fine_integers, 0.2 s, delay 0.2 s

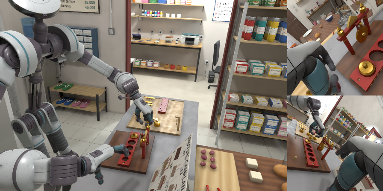R 620 -355 994, 22 43 -87, 37 79 49, 119, tips 21 -14 152, 30 130 154, 6 130 154. L 635 87 933, 5 -1 -100, -95 32 -5, 3, tips 24 -41 133, 27 -76 135, 9 -53 89. Base. Camera 909 -969 1620, -24 88 -41, 96 28 4
61984,-35480,99365,6473,28577,7382,11900,2132,-1364,15189,2993,12963,15359,576,13030,15450,63525,8676,93343,-18142,25205,-536,307,2400,-4102,13258,2652,-7551,13494,861,-5347,8937,0,0,0

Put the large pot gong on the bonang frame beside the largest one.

61996,-35497,99395,6470,28581,7370,11900,2124,-1353,15192,2996,12954,15362,572,13023,15453,67595,17633,92883,-18665,24911,-655,342,2423,-4105,13354,2597,-7562,13482,867,-5467,9270,5,8,1
